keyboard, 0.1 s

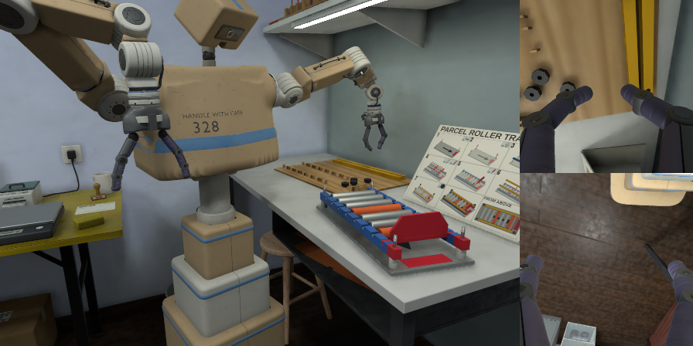R -229 182 714, 0 100 0, 82 0 57, 126, tips 0 -74 146, 0 74 147. L 492 279 1517, 7 100 2, 94 -8 34, 28, tips 0 23 146, 0 -22 147. Base. Camera 428, -1 24 97, 100 3 0

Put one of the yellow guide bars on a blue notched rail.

B -7 18 1.7
